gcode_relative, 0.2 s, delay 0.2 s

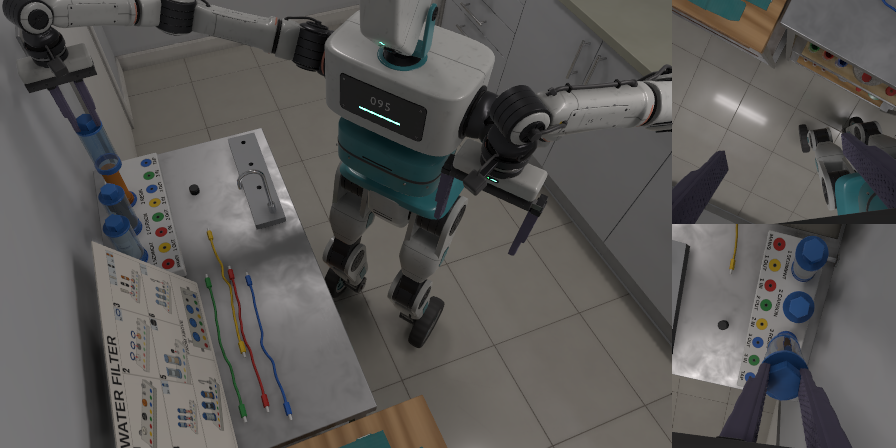R 490 -532 1177, 0 0 -100, 86 -52 0, 32. L 325 297 1228, 0 0 -100, 0 -100 0, 128. Base. Camera 893 378 1962, -49 -32 -81, -55 84 0

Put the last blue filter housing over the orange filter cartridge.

T1 G91 G1 X-0.1 Y-0.4 Z-0.1 A0.0 B0.0 C0.0 S0.5
